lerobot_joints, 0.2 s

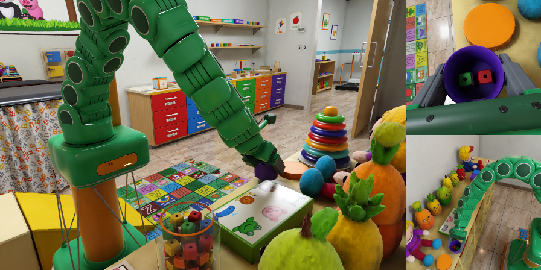R joints -19 14 14 26 44 13 51, 623 304 839, 0 71 -71, 100 0 0, 76. Camera 990 -323 1174, -68 66 -32, 70 71 -2
{"j1.pos": -18.7, "j2.pos": 14.3, "j3.pos": 13.8, "j4.pos": 26.3, "j5.pos": 44.2, "j6.pos": 12.5, "j7.pos": 51.5, "grip.pos": 81}

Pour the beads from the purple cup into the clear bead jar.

{"j1.pos": -16.2, "j2.pos": 13.0, "j3.pos": 11.3, "j4.pos": 26.2, "j5.pos": 44.3, "j6.pos": 13.9, "j7.pos": 55.6, "grip.pos": 70}
